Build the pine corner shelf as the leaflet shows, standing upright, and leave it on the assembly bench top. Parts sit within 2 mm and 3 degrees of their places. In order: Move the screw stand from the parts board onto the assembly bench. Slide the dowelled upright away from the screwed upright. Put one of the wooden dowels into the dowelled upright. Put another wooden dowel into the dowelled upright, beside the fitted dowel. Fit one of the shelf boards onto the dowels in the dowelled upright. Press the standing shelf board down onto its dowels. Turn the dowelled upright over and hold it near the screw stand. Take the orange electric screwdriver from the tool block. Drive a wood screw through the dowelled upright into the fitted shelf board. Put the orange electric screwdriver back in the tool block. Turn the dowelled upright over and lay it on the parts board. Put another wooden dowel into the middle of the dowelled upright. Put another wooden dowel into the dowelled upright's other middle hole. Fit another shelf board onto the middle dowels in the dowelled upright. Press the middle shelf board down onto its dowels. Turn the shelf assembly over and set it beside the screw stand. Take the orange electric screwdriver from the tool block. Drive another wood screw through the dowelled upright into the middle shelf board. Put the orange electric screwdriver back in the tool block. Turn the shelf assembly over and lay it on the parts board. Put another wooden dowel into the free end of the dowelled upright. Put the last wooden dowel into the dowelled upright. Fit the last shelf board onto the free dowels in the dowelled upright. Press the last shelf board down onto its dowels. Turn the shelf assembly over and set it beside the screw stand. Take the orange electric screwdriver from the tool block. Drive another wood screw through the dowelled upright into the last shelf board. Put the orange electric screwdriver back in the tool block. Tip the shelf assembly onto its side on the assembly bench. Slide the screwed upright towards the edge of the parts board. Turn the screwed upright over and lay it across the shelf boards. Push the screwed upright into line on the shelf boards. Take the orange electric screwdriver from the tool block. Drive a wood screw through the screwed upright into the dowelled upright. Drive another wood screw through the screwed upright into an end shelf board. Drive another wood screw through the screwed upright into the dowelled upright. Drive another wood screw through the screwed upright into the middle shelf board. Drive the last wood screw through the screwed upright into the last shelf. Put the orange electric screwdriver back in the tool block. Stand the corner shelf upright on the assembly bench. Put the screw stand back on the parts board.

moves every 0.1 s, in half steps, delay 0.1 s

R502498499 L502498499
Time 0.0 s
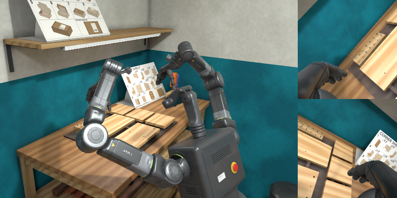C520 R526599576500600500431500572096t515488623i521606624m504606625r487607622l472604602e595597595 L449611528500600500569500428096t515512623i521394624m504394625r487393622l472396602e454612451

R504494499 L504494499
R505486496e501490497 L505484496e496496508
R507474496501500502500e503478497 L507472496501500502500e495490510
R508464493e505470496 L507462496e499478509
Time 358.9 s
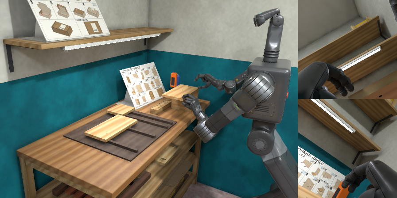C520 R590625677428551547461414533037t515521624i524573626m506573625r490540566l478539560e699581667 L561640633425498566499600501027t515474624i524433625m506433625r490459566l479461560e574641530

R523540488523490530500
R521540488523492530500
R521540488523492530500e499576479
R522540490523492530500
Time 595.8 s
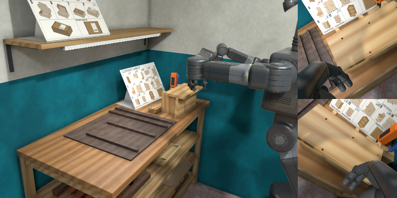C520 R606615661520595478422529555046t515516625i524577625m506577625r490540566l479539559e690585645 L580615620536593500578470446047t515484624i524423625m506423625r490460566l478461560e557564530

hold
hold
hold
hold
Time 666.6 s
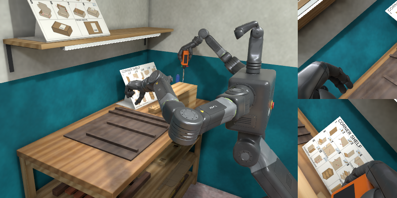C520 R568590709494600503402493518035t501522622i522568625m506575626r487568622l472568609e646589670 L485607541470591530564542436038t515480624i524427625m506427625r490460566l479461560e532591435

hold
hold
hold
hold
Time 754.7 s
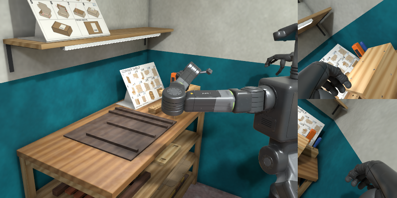C520 R696587643475591534447458573069t515504624i521589625m504589625r488590622l472592608e783595584 L557609608502590543515543411043t515482624i521424625m504424625r488423622l473421609e528592495

L486536534503486461500e501534516
L481542536504484456500e503536514
L478550533505482452500e504542511
L472556531504478450500e506546506
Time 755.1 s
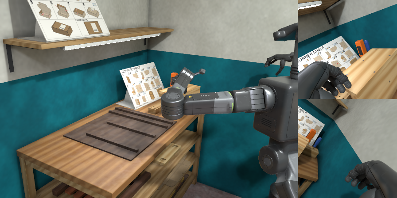C520 R696587643475591534447458573069t515504624i521589625m504589625r488590622l472592608e783595584 L554616616522586546535538414043t515482624i521424625m504424625r488423622l473421609e528599498

L469562526504476450500e508546504
L465564521505476452500e510548499
L462566513503476454500e511548496
L462564507503476459500e512544492
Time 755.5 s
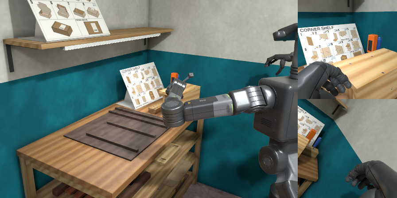C520 R696587643475591534447458573069t515504624i521589625m504589625r488590622l472592608e783595584 L549628622543572554559523423043t515482624i521424625m504424625r488423622l473421609e530608499

L464560500503478465500e511538490
L469552496500480470500e511532490
L473542495500484477500e509526490
L482528496501490485500
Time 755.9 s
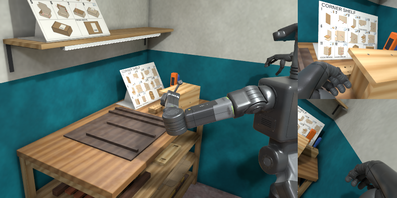C520 R696587643475591534447458573069t515504624i521589625m504589625r488590622l472592608e783595584 L542641622551559563575505434043t515482624i521424625m504424625r488423622l473421609e532616497

L490516497499494492500
hold
L500500500
hold
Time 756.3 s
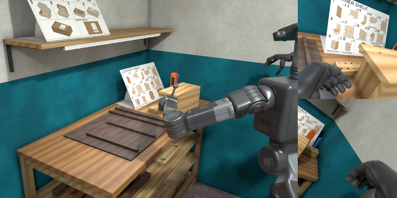C520 R696587643475591534447458573069t515504624i521589625m504589625r488590622l472592608e783595584 L539645622552555565578500438043t515482624i521424625m504424625r488423622l473421609e533619496

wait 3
L501498502
L501498504
hold
hold
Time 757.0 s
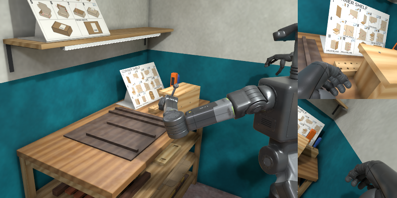C520 R696587643475591534447458573069t515504624i521589625m504589625r488590622l472592608e783595584 L539645622552555565578500438043t515482624i521424625m504424625r488423622l473421609e533619497

L512504515
L522510533502502499500
L529514543
L529516543
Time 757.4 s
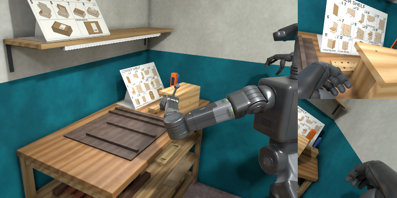C520 R696587643475591534447458573069t515504624i521589625m504589625r488590622l472592608e783595584 L542646627553554565578500437043t515482624i521424625m504424625r488423622l473421609e534622500

L529518543
L529518541501500502500
L529524536
L529526535
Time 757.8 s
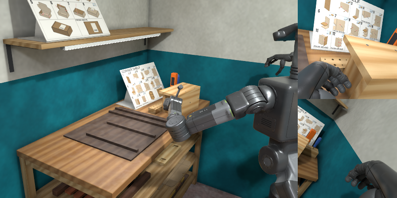C520 R696587643475591534447458573069t515504624i521589625m504589625r488590622l472592608e783595584 L548651636553554565577500437043t515482624i521424625m504424625r488423622l473421609e538629509

L525524530
L521520524
L511510513
L504502505
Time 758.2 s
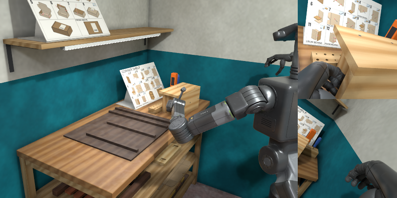C520 R696587643475591534447458573069t515504624i521589625m504589625r488590622l472592608e783595584 L553656642553555565577500437043t515482624i521424625m504424625r488423622l473421609e542635516

hold
L499498498
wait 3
L499498496
hold
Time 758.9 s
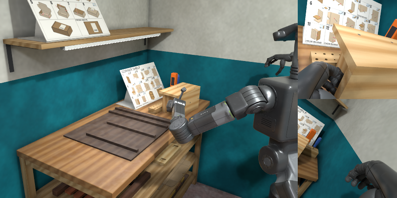C520 R696587643475591534447458573069t515504624i521589625m504589625r488590622l472592608e783595584 L553656642553555565578501437043t515482624i521424625m504424625r488423622l473421609e543635517

hold
hold
L500500500t500495500i500504500m500504500r500505500l500505500
hold
Li500504500m500505500r500505500l500505500
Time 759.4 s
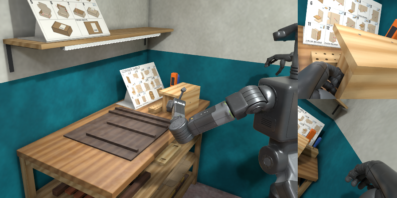C520 R696587643475591534447458573069t515504624i521589625m504589625r488590622l472592608e783595584 L553656642553555565578501437039t515480624i521426625m504426625r488425622l473424609e543635516

Lt500496500i500504500m500504500r500505500l500505500
Li500504500m500504500r500505500l500505500
Lt500497500i500504500m500504500r500505500l500505500
Lt500497500i500504500m500504500r500505500l500505500
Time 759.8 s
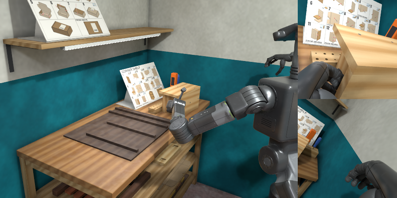C520 R696587643475591534447458573069t515504624i521589625m504589625r488590622l472592608e783595584 L553656642553555565578501437030t515476624i521431625m504431625r488432622l472430609e543635516

Lt500497500i500504500m500504500r500505500l500505500
Lt500496500i500504500m500504500r500505500l500505500
Lt500496500i500504500m500504500r500505500l500505500
Lt500496500i500504500m500504500r500505500l500505500
